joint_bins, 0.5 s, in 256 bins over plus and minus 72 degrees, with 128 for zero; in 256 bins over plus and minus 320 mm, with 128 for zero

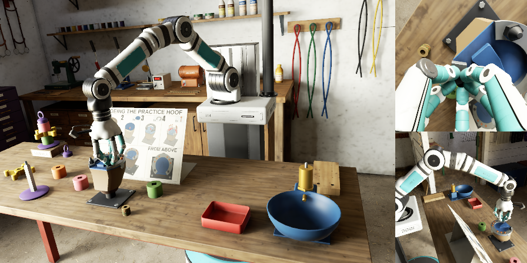R joints 22 41 76 0 63 168, 653 -242 167, 0 0 -100, -99 17 0, 14, tips 0 -16 145, 11 -3 145, 6 10 145, -8 15 144, -14 -4 145. Torso joints 681. Base. Camera 1463 436 596, -87 -37 -33, -36 93 -9

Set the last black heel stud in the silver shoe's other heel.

128 127 128 128 129 129 0 128 128 128 128 128 128 128 128 128 128 128 128 128 129 128 128 128 128 128
